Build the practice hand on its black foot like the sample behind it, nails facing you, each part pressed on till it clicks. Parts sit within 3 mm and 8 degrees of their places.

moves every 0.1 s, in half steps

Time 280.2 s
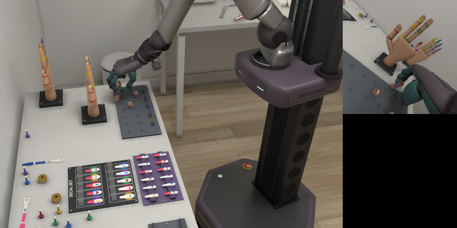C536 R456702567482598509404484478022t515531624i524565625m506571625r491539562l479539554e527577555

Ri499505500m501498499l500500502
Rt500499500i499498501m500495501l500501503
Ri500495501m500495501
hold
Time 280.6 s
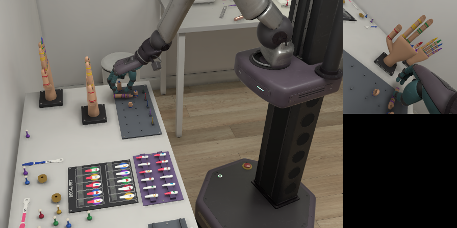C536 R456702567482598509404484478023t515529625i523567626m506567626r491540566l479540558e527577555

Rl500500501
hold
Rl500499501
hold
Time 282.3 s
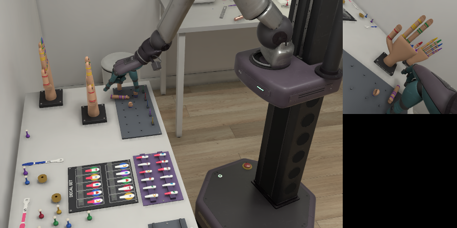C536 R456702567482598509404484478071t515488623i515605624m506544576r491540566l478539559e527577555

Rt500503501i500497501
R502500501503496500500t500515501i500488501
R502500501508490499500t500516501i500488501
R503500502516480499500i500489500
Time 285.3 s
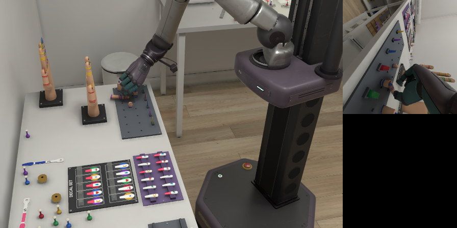C536 R457708572429570505492500400009t515530625i515563625m506543574r491540566l478539559e515590564

R501530498
R503528500
R503518500
R502512501
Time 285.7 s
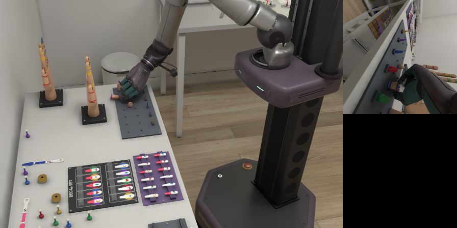C536 R457713572429570505492500400009t515530625i515563625m506543574r491540566l478539559e512594565

hold
hold
R503500500
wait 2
Rt500506500i500495500
hold
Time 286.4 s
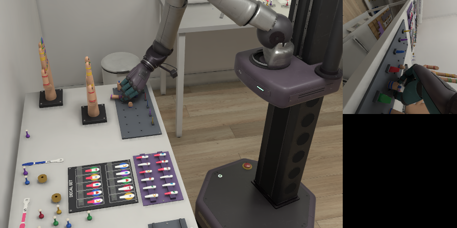C536 R457713572429570505492500400007t515531625i515563626m506543574r491540566l478539559e511595565

Rt500506500i500495500
Rt500502499i500498499
Rt501506498i501494498m500500499
Rt502510496i502490496m500500497r500500497l501500497
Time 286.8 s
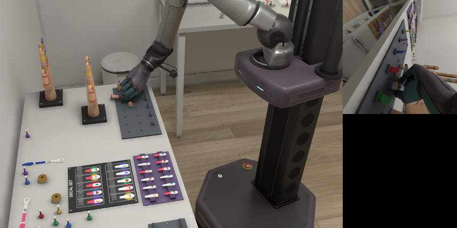C536 R458713572429570505492500400003t515534625i516560625m506543574r491540566l478539559e511595565

Ri502490497
Rt501510497m500500497
Rm500500497r499500497l501501498
Rm500500497l501501498
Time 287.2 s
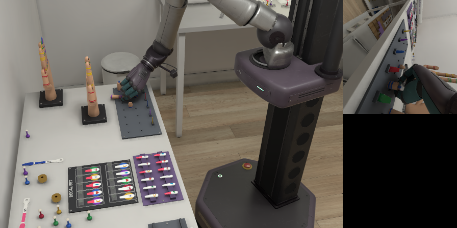C536 R457713572429570505492500400002t515535624i516559625m506544570r490540562l479540556e511595565

Rm500500497r500500497l500500498
Rm500500497r500501497l500500498
hold
R500494500m500500497r500501497l500501498
R500488500
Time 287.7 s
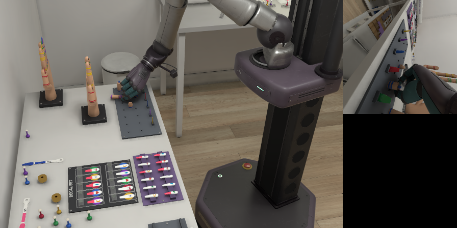C536 R457713572429570505492500400002t515535624i516559625m506544566r490541558l479540553e512595565

R502482501
R503478500m500501498r499501499l500501499
R503472500
R502470497
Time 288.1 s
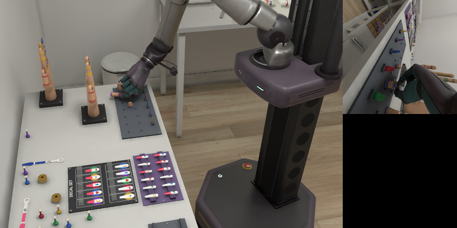C536 R457710572429570505492500400002t515535624i516559625m506545563r490542557l478541552e513592565

R504470491499508494500r500501499
R507474480498518489500
R510472470497530480500
R512470459495538476500
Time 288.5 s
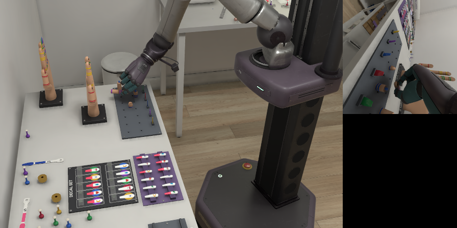C536 R458706569434574511484500401002t515535624i516559625m506545563r490543556l478541551e518586561

R512466457491546471500
R512468459488550469500
R509472467487554468500
R505478474484556468500
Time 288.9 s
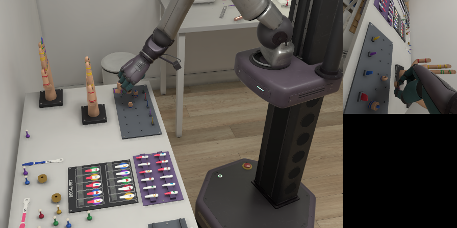C536 R461701563454586522456500410002t515535624i516559625m506545563r490543556l478541551e527577554

R503482480481556469500
R501486486477556471500
R500488490473558473500
R499488494471558476500
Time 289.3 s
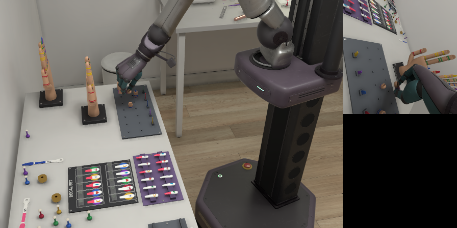C536 R462699560478595522428500430002t515535624i516559625m506545563r490543556l478541551e532573554

R499490494469558477500
R501490496468558479500
R501490496466558482500
R502490497465558487500
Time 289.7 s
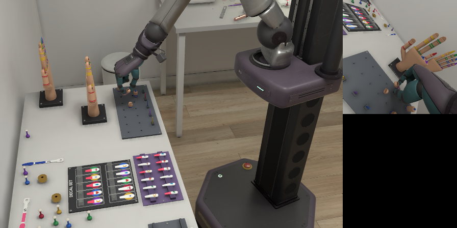C536 R462697558496600508409500459002t515535624i516559625m506545563r490543556l478541551e533571558

R504492495463558490500
R505492496463558493500t502509498
R505492496462558494500
R508492496462558497500
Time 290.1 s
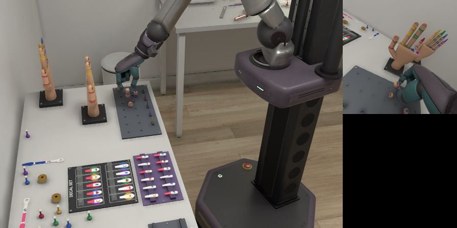C536 R463696557501599486400500493002t516535624i516559625m506545563r490543556l478541551e535570560

R510494497462558502500
R509494494464558505500
R511494496464558508500
R511494496464558511500
